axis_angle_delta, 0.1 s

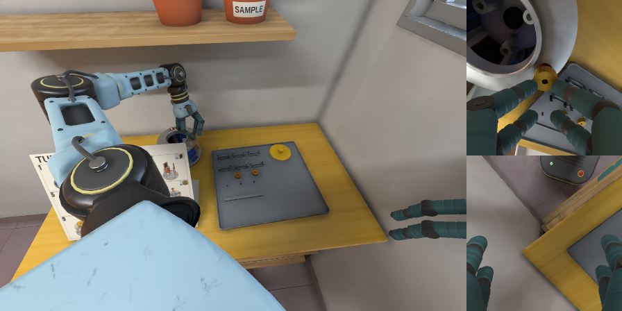R 402 -98 1161, 0 0 -100, -29 96 0, 112, tips 19 -66 131, 19 66 131, -19 66 131, -19 -66 131. L 332 572 966, 0 -29 -96, 100 2 -1, 13, tips 18 15 132, 19 -14 131, -19 -14 131, -19 15 131. Base. Head 49 50. Camera 103 61 1467, 42 49 -77, 76 -65 0

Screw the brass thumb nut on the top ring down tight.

right rotation: 0.67 -0.74 -0.04 0.1; index: 0.0 0.0 0.0; middle: 0.0 0.0 0.0
left position: 1.1 0.1 -0.1; rotation: 0.11 0.04 0.99 39.8; gripper: 1.3; thumb: 0.0 0.0 0.0; index: 0.0 0.0 0.0; middle: 0.0 0.0 0.0; ring: 0.0 0.0 0.0
base: 0.0 0.0 0.0
head: -0.1 0.0
